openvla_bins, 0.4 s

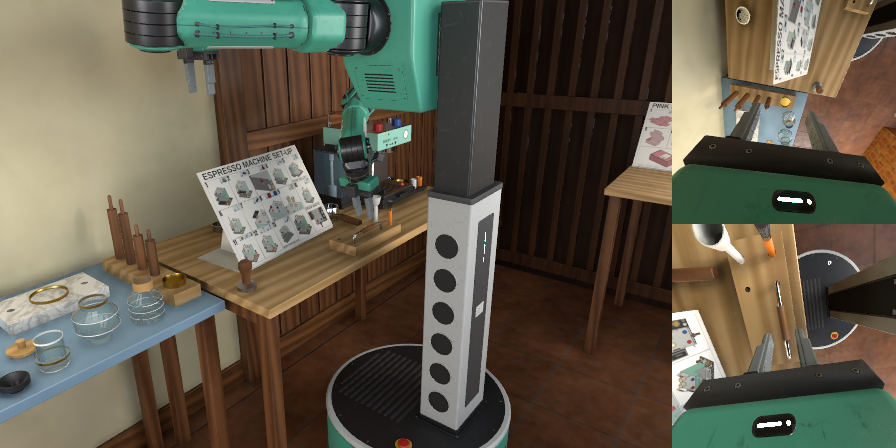R 85 -34 1552, 19 83 52, 77 20 -61, 32. L -345 -347 1341, 2 93 36, 78 21 -59, 64. Base. Camera 628, -2 -94 -35

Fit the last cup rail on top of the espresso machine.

134 152 144 130 128 130 74 128 128 128 128 128 128 149 128 128 128
